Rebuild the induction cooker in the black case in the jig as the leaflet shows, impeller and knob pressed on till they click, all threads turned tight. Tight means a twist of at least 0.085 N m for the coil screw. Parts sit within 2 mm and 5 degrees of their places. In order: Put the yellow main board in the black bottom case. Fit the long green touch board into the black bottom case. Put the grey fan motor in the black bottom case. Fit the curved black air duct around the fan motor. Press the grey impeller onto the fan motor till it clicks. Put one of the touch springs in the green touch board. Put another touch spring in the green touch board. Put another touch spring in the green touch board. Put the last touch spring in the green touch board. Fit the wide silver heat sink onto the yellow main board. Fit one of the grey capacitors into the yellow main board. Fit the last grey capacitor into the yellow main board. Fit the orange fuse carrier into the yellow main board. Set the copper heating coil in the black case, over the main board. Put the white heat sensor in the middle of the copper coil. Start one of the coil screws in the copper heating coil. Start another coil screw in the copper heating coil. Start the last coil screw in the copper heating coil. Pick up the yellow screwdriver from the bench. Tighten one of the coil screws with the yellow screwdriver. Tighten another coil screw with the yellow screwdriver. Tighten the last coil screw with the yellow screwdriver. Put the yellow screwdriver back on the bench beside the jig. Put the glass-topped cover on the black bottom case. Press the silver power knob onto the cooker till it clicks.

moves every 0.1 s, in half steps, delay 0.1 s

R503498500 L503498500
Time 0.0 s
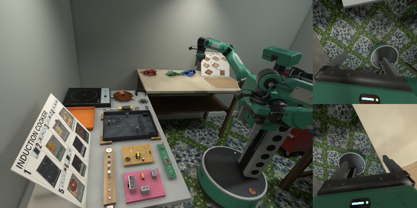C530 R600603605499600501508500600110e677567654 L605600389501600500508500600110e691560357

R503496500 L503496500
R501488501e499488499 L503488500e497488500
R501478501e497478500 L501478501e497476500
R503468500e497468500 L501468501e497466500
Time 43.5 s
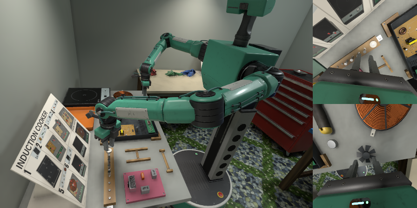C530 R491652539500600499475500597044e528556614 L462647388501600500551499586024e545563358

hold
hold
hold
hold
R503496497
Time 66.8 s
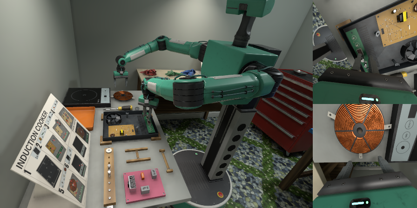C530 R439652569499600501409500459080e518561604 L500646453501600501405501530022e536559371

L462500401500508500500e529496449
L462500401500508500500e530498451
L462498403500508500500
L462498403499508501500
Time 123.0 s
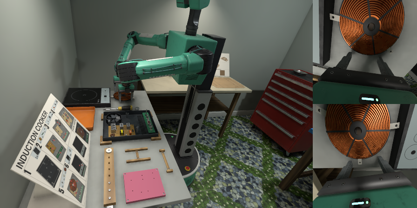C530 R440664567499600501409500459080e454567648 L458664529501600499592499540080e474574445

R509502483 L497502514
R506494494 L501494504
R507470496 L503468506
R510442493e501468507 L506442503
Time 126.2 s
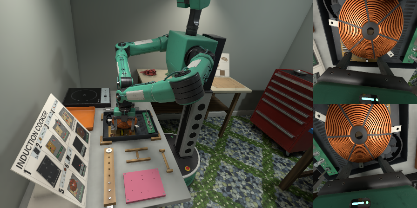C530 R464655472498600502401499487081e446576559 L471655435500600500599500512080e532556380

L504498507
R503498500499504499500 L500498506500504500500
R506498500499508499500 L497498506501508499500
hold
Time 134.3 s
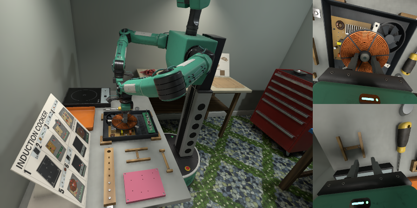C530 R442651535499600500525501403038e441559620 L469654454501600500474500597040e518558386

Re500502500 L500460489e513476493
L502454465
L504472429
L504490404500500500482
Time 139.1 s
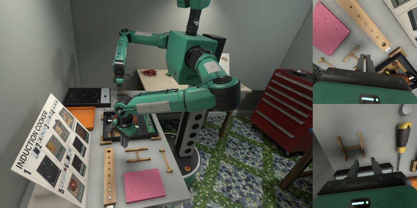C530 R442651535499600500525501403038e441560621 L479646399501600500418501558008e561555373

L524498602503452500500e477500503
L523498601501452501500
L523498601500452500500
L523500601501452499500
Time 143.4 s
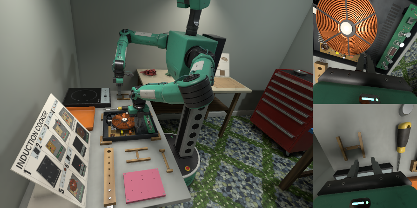C530 R442651535499600500525501403038e441560621 L489653443501600500598499521008e540557377

L503502503500606500500
L503502503500606500500
L503502503500608500500
L503502503501606499500e499504501
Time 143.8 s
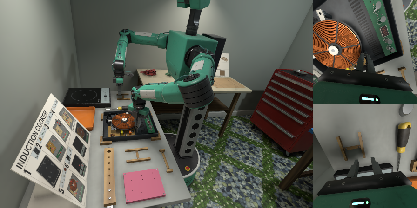C530 R442651535498600500525501403038e441560621 L489653443500600500583500444008e540557377

L503502503501606499500
L503502503500606500500
Re500500500 L503502503500606500500e500506500
L503502503500606500500
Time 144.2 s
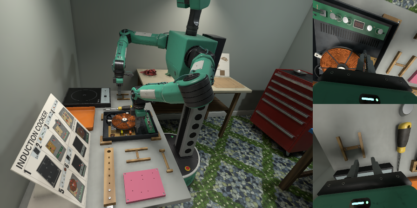C530 R442651535499600500525501403038e441560621 L489653443500600500517500401008e540557377

L501502501500600500500
L501502501500562500500
L501502501500522500500
hold
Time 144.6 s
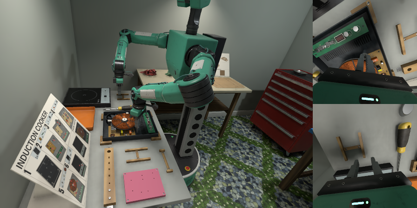C530 R442651535499600500525501403038e441560621 L489653443500600501461501408008e540557377

hold
L501502501500500500510
hold
hold
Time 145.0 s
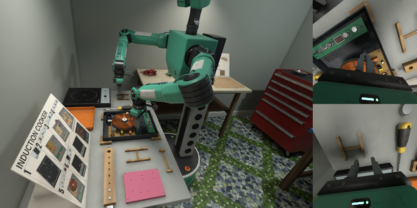C530 R442651535499600500525501403038e441560621 L489654443500600501460501409018e540557377

hold
L503492500500498500500
L500472492500490500500
L496456476500478500500
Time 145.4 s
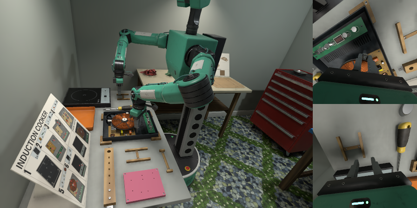C530 R442651535499600500525501403038e441560621 L489653443500600501461501408018e541556377

L492468449500456500500
L490490426500436500504
L487498415500428500500
L486498414499426499500
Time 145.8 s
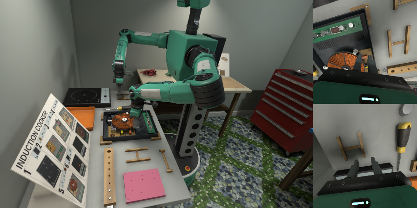C530 R442651535498600500525501403038e441560621 L487648430500600501498501400022e553555374

L486498414499426499500
L486498414500426500500
L487498412500426500500
Re499500499 L486498414497428500500e513496499
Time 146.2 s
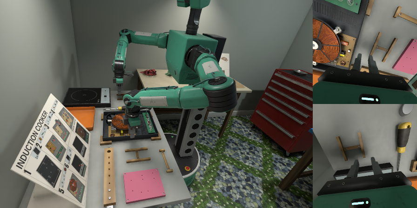C530 R442651535499600500525501403038e441560621 L483648410501600501552501415022e561556373

L484498415497428500500e507496499
L484496415499428501500e501498501
L487498415500428500500
L487498415499426499500
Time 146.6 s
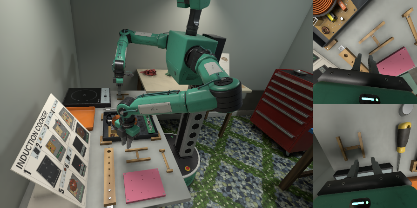C530 R442651535499600500525501403038e441560621 L480648391501600501589500455022e563556373

L485498416497426500500
L485498416497428500500
L487496415499428501500
L486496414499426501500e476500501
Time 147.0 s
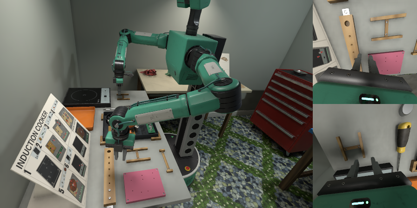C530 R442651535498600500525501403038e441560621 L476648372501600501599499510022e561557373

L485498416499428499500e466500502
L485500419499430499500e462502504
L490508435497444500500e462504504
L494514453499460501500
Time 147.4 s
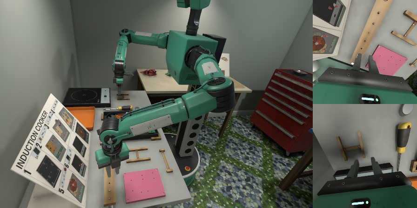C530 R442651535499600500525501403038e441560621 L473649353501600501580498560022e555557374

L496510479499480501500
L500502494
hold
hold
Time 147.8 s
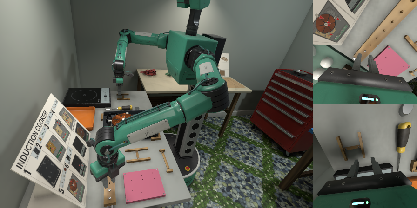C530 R442651535498600500525501403038e441560621 L472651348501600501571499570022e553558374

hold
hold
L501496504
L503496506
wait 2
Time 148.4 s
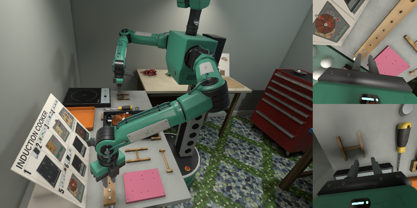C530 R442651535499600500525501403038e441560621 L472651349501600500572499570022e553557374

hold
L501516501
L501534501
L500538503
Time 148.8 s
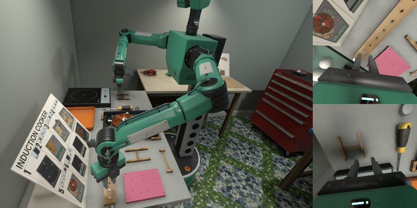C530 R442651535498600500525501403038e441560621 L472655349501600500572499570022e552559374

L500534503
L501528501
L501522501
L503510503
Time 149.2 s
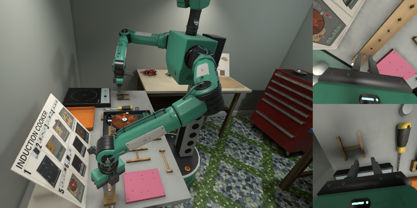C530 R442651535499600500525501403038e441560621 L472662349501600501572499570022e549562375

L503500503500500500478
L501496501
hold
hold
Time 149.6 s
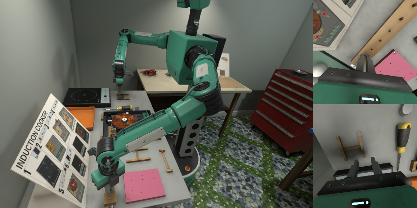C530 R442651535498600500525501403038e441560621 L472663349501600501572499570008e549562375

L501492501
L503464503
L500434508499496501500e514476495
L495424532500478500500e516468496
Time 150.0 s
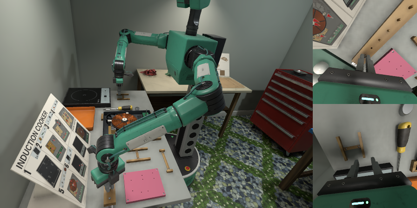C530 R442651535499600500525501403038e441560621 L472656349500600500571500571007e552559374

L488428559500458500500
L481454583500440500500
L478484597501430499500
L473496604501424499500e472494505
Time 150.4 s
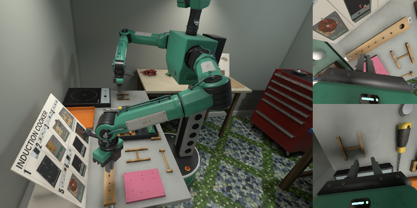C530 R442651535499600500525501403038e441560621 L468646366501600500535500594008e553555374

L475498603500422500500e465492507
L476498607501422501500e460492508
L476498604501424501500e459492509
L473496607500422500500
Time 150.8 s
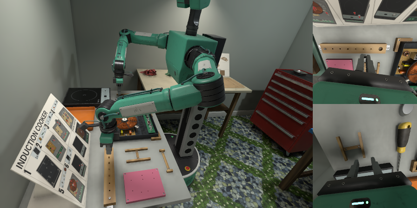C530 R442651535499600500525501403038e441560621 L462646388500600500477500597008e546553375

L476498604500424500500
L476498604501424501500
L475498606501422501500e439498520
L476496607500422500500e430496526
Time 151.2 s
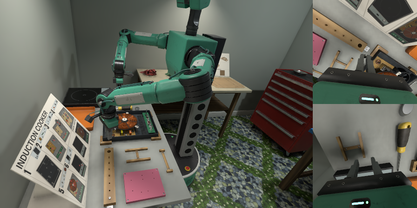C530 R442651535498600500525501403038e441560621 L456646411501600500428500569008e535553379

L475496606500422500500e430498529
L475498606501422501500e429500533
L475498606501422501500e426498539
L476500604500422500500
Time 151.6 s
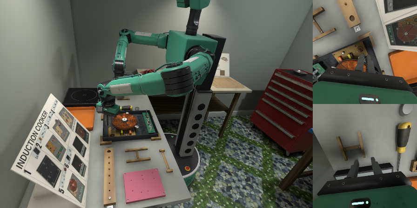C530 R442651535498600500525501403038e441560621 L450646434501600500401501517008e520551386

L479504602500424500500
L483514578501444501500
L489524552501462501500
L495520524501480501500
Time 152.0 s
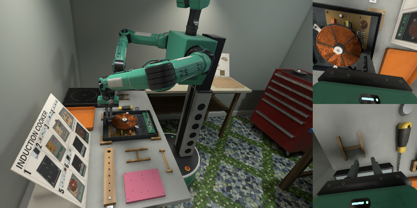C530 R442651535499600500525501403038e441560621 L446649451501600501404501474008e508555393

hold
hold
L503496500500500500500
L501498501e491498506
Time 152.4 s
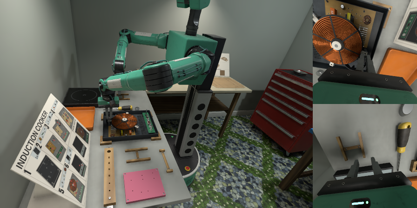C530 R442651535498600500525501403038e441560621 L446650452500600501404501471008e507555394

Re499498496 L501502501e491498506
L500508500
L501508499
L500504500
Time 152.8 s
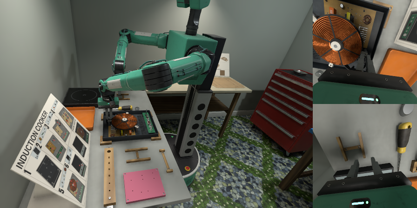C530 R442651535499600500525501403038e441560621 L446652452501600501404501471008e507555394

L503508500
L504510501500508500500
L501506501500544500500
L501502501500584500500e493500504
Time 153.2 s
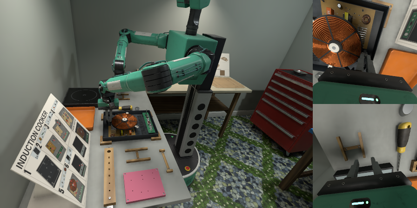C530 R442651535499600500525501403038e441560621 L446654452501600501401501485008e507556394

L501500501500602500500
L501500501500606500500e494500503
L501500501500606500500
L501500501500604500500
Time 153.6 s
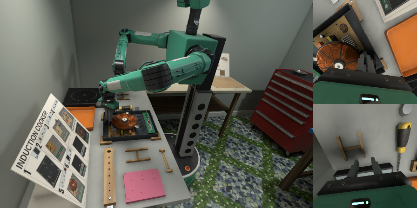C530 R442651535498600500525501403038e441559621 L446654452501600501420501560008e506556395

L501500501500606500500
L501500501500606500500
L501500501500604500500
Re499500499 L501500501500606500500e490488507
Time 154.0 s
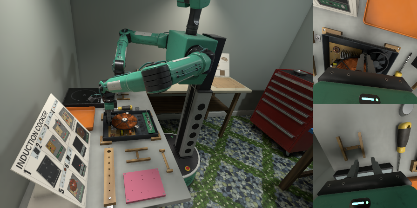C530 R442651535499600500525501403038e441559621 L446654451501600500487500599008e506557394

L501500501501606501500
L501500501500604500500e496494504
L501500501500608500500
L501500501500606500500e494500503
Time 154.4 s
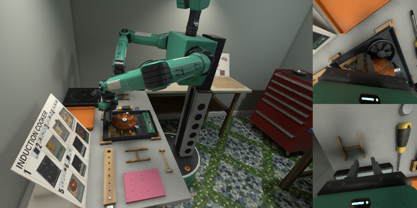C530 R442651535498600500525501403038e441560621 L446654451501600500563499578008e506555395

L501500501500606500500
L501500501500604500500
L501500501500606500500e497500503
L501500501500606500500
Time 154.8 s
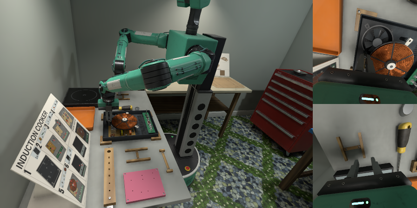C530 R442651535499600500525501403038e441559620 L446654451501600500600499509008e505554395

L501500501500606500500e496498504
L501500501501606499500
L501500501500608500500e497502503
L501500501500604500500
